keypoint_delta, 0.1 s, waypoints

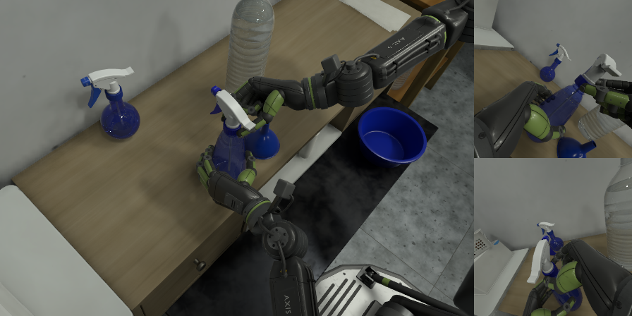R 51 588 461, -66 49 -58, -66 0 75, 15, tips 15 26 125, 15 69 125, 6 45 62, -10 43 56, -22 41 51. L 49 682 454, 5 26 96, 100 0 -6, 60, tips 16 -12 124, 20 -86 126, 5 -88 126, -12 -88 122, -27 -85 109. Camera 762, 8 83 55, 100 -9 0

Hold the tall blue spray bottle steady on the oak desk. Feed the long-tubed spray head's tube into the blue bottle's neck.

R508502488471500532495500513t502521493i503481495m500500500r501499501l501498502 L500502499486499502514500500t500481498i500510499m500507500r501503500
